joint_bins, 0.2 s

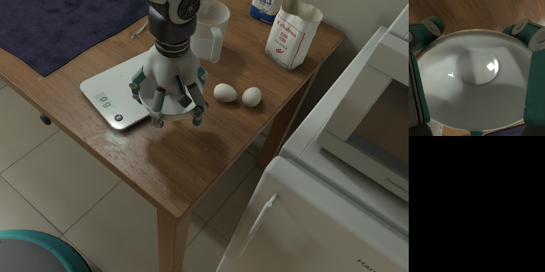R joints -33 47 98 0 35 -102, 527 298 87, 1 0 -100, -70 72 0, 106, tips 0 -68 146, 54 -18 146, 34 47 145, -34 47 145, -54 -17 146. Torso joints 726. Camera 486 -177 664, 14 55 -82, 99 -11 9

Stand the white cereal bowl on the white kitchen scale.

113 131 121 128 132 143 148 128 128 128 128 128 128 128 128 128 128 128 128 128 128 128 128
